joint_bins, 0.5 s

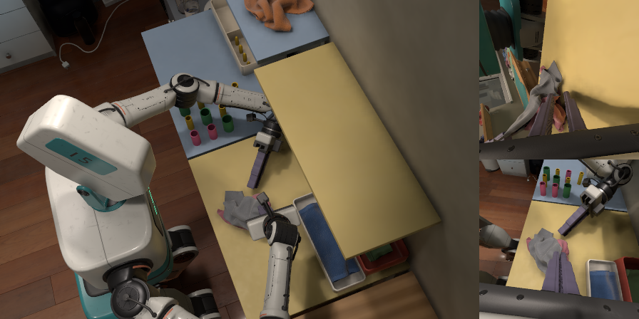R joints 98 52 -102 115 113 -50 -34, 416 -60 155, 2 61 -79, 100 -3 0, 3. L joints 69 23 -87 48 -47 97 -27, 431 81 35, -61 -59 -53, 40 34 -85, 22. Torso joints 302. Base. Camera 267 -600 1515, 9 46 -88, 93 -35 -9

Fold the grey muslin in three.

126 129 128 127 127 129 126 0 128 128 128 128 128 128 128 43 128 128 128 128
